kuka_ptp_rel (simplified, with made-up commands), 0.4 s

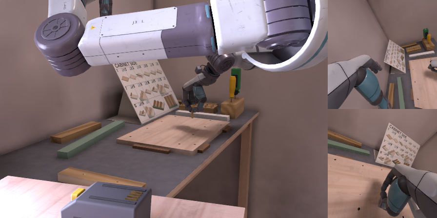R joints 105 40 -99 124 39 -81 92, 631 -39 941, 1 0 -100, 100 0 1, 0, tips 24 46 133, 28 67 136, 9 55 81. L joints 96 47 -33 99 75 -99 11, 733 279 1313, 0 0 -100, -87 49 0, 119, tips 21 14 152, 30 -130 154, 6 -130 154. Torso joints 484. Base. Camera -450 855 1259, 80 -56 -21, -57 -82 0

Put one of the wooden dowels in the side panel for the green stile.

R: PTP_REL {A1 -1.35, A2 -6.25, A3 -1.31, A4 7.81, A5 -2.75, A6 -4.81, A7 3.43}
L: PTP_REL {A1 0.05, A2 0.01, A3 0.02, A4 0.04, A5 0.02, A6 -0.04, A7 0.03}
